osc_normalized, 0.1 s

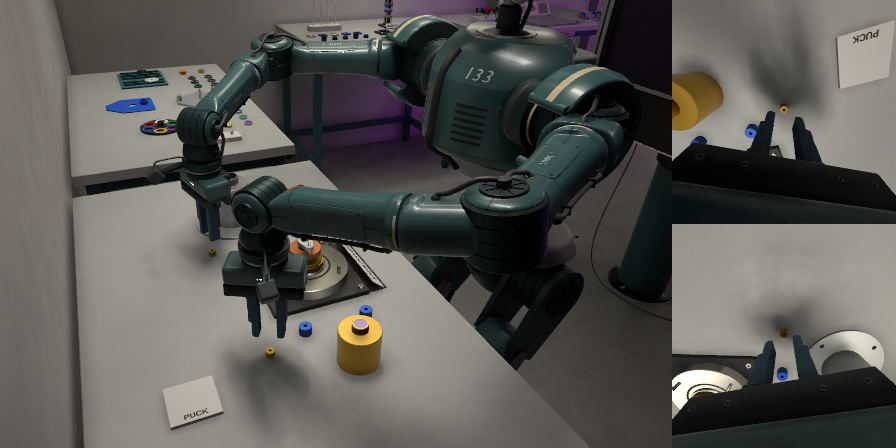R 536 -149 58, 1 0 -100, 26 -96 0, 26. L 515 157 57, 0 0 -100, 88 -47 0, 26. Base. Camera 676 739 593, -36 -78 -51, -91 40 2

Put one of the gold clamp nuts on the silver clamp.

[0.000, 0.000, 0.000, 0.000, 0.000, 0.000, 0.54, 0.000, 0.000, -0.022, 0.000, 0.000, 0.000, 0.53, 0.000, 0.000, 0.000]
